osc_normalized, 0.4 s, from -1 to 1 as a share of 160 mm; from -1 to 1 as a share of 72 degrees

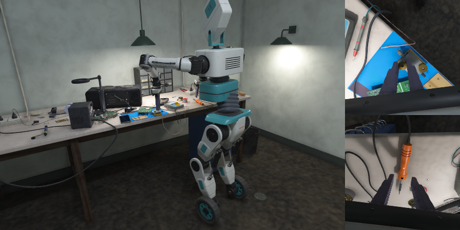R 425 -227 78, 36 -14 -92, 37 93 0, 46. L 478 211 48, 1 0 -100, -61 79 0, 21. Base. Camera -920 1299 566, 71 -63 -31, -67 -74 -4

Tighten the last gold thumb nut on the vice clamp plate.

[0.000, 0.000, 0.000, 0.000, 0.000, 0.000, 0.28, -0.003, -0.001, -0.002, 0.005, -0.001, -0.662, 1.00, 0.000, 0.000, 0.000]
